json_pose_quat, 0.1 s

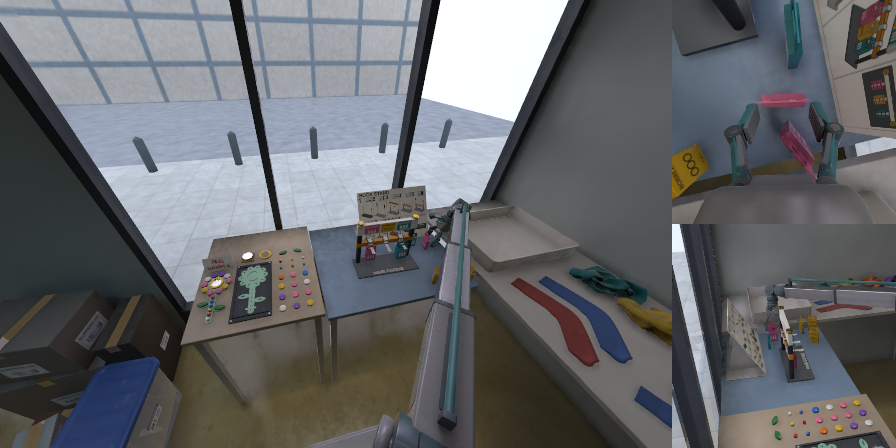R 848 -559 25, 10 45 -89, 98 -21 0, 64. Base. Camera 40 151 823, 78 -18 -60, -22 -98 0
{"arm": {"position": [0.848, -0.559, 0.025], "rotation": [0.150, -0.755, -0.610, -0.186], "gripper": 0.064}, "base": [0.000, 0.000, 0.000]}

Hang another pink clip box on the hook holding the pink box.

{"arm": {"position": [0.849, -0.551, 0.010], "rotation": [0.152, -0.754, -0.610, -0.188]}}
